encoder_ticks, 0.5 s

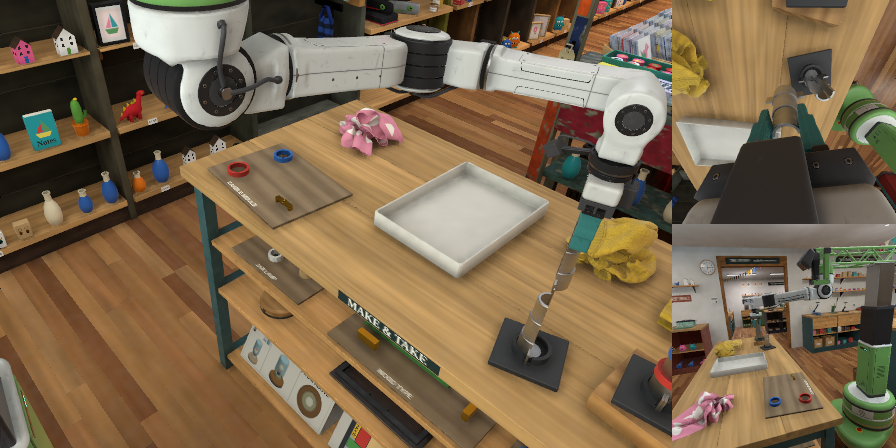R joints -3 83 86 66 -82 -91 2, 828 -318 226, -1 1 -100, -90 -44 0, 38. Torso joints 550. Base. Camera 86 -628 757, 48 63 -61, 82 -58 4
2009,2995,3025,2799,1111,1008,2066,38,550,0,0,2048

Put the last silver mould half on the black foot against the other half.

2049,2924,3037,2873,1176,1034,1951,30,550,0,0,2048
